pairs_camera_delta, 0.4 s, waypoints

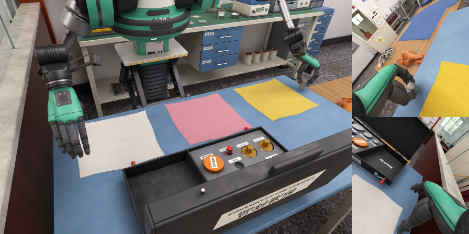R -254 53 612, 0 79 61, 41 56 -72, 96, tips 15 -12 123, 21 106 124, 4 106 125, -13 107 122, -28 104 102. L 591 -164 1042, -1 80 60, -99 -10 12, 17, tips 15 -30 124, 24 -63 126, 6 -62 125, -10 -41 57, -21 -40 52. Base. Camera 546, 1 -79 -61

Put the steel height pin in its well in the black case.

R: position x=+0 y=+0 z=+0 thumb thumb_x=+0 thumb_y=+0 thumb_z=+0 | L: position x=-14 y=-26 z=-41 rotation rx=+0.2 ry=+0.2 rz=+0.1 grip=-15 thumb thumb_x=+2 thumb_y=-17 thumb_z=-5 index index_x=-2 index_y=+11 index_z=-4 middle middle_x=+0 middle_y=+6 middle_z=-2 ring ring_x=+0 ring_y=-1 ring_z=+0 little little_x=+0 little_y=+0 little_z=+0 | base forward=+0 left=+0 turn_left=+0.0
